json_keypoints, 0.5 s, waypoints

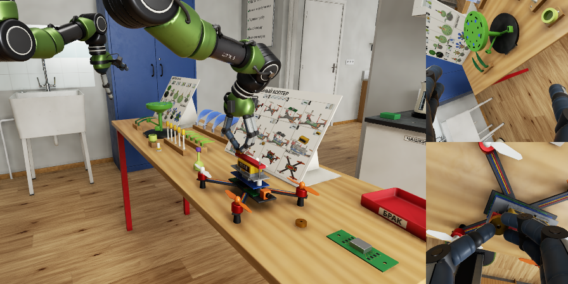R 589 -121 913, 2 -4 -100, 24 -97 4, 7, tips 0 -10 142, 12 13 146, -12 15 146. L 480 495 1065, 59 41 -70, -57 -39 -72, 126, tips 0 75 145, 12 -74 147, -12 -74 147. Base. Camera 46 -690 1148, 59 76 -27, 79 -62 -1
{"right": {"points": [586.2, -116.7, 1033.1, 585.4, -108.0, 912.6, 592.1, -134.5, 913.8], "thumb": [0.0, -10.5, 141.6], "index": [11.5, 13.1, 145.6], "middle": [-11.5, 14.9, 145.6]}, "left": {"points": [408.6, 446.5, 1149.0, 437.6, 466.6, 1013.0, 521.5, 524.0, 1117.9], "thumb": [0.0, 75.2, 145.4], "index": [11.5, -74.1, 146.5], "middle": [-11.5, -74.1, 146.5]}, "base": [0.0, 0.0, 0.000]}

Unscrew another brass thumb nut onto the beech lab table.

{"right": {"points": [571.1, -125.9, 1023.2, 576.2, -124.9, 902.9, 595.9, -123.1, 905.4], "thumb": [0.0, 11.6, 130.4], "index": [11.5, -7.8, 135.7], "middle": [-11.5, -7.1, 135.7]}, "left": {"points": [410.4, 445.8, 1148.6, 439.0, 466.1, 1012.6, 523.2, 523.4, 1117.3]}, "base": [0.1, -0.1, -0.001]}
